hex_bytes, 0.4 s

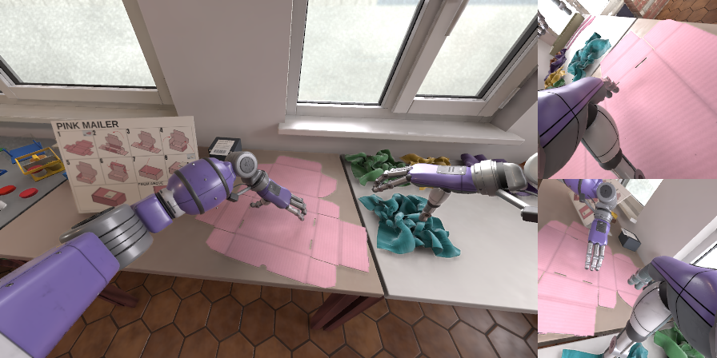R 323 344 285, -15 98 13, -74 -20 64, 96, tips 15 -12 123, 21 106 124, 4 107 125, -13 107 122. L 27 489 359, 2 99 17, -96 -3 26, 96, tips 15 37 106, 21 -130 107, 4 -130 108, -13 -131 104. Base. Head 0 43. Camera 1307, 0 68 73, 100 0 0

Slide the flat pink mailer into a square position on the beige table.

80080080080080080000080080080080080080080080080080080080082E7E796880B7FB81D000800800800800800800800800800800800800800800800800800
